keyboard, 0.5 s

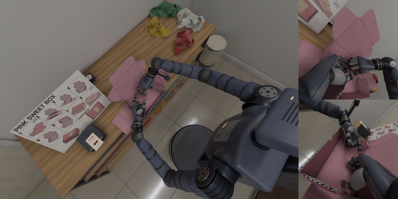R -47 871 401, -1 100 1, -70 0 -72, 41, tips 16 19 125, 22 75 125, 4 75 126, -12 75 122, -27 77 109. L -67 825 305, 61 2 79, 78 -14 -60, 19, tips 20 -44 122, 12 -113 120, 6 -43 74, -10 -40 66, -21 -39 60. Base. Camera 1749, -4 93 36, 100 4 0

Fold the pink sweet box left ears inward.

R> d3 f11 w1 k1 l1 x1 index 0 -1 1 middle 0 -1 0 L> x1
